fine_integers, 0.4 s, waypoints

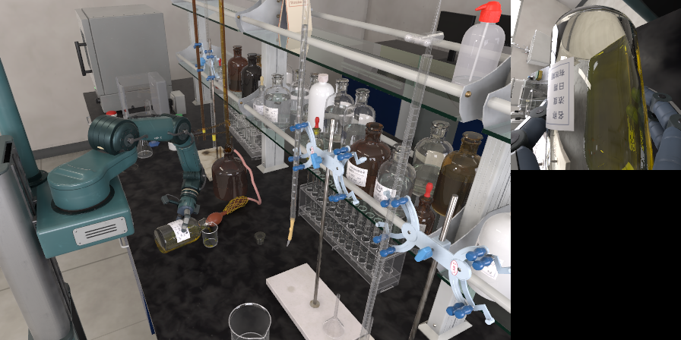R 305 105 109, -50 -75 -44, -20 59 -78, 74, tips 0 -45 122, 10 45 123, -10 43 123. Camera 104 -886 917, 38 78 -50, 90 -44 -1
30535,10530,10906,-832,-22730,12077,7438,0,-4460,12229,967,4546,12314,-967,4290,12322

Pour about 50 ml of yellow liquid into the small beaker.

30676,10556,11180,-734,-22519,12114,5973,0,-284,11167,967,941,11818,-967,783,11724
